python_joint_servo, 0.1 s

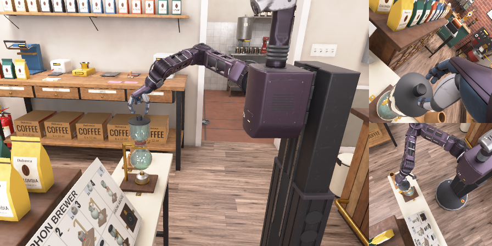R joints 113 59 -114 117 64 -62 67, 516 -206 364, 1 1 -100, 100 -1 1, 39, tips 12 14 105, 20 65 106, 5 65 105, -8 34 50, -19 35 45. Torso joints 744. Base. Camera 371 795 706, -4 -93 -37, -100 4 2
arm.servo_j([1.978, 1.022, -1.994, 2.034, 1.125, -1.082, 1.167])
arm.gripper.move(0.039)
arm.move_thumb(0.012, 0.014, 0.105)
arm.move_index(0.020, 0.065, 0.106)
arm.move_middle(0.005, 0.065, 0.105)
arm.move_ring(-0.008, 0.034, 0.050)
arm.move_little(-0.019, 0.035, 0.045)
torso.move(0.744)
base.move(0.000, 0.000, 0.000)

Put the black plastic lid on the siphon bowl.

arm.servo_j([2.048, 1.113, -2.012, 2.067, 1.178, -1.095, 1.083])
arm.move_ring(-0.009, 0.034, 0.051)
arm.move_little(-0.018, 0.033, 0.049)
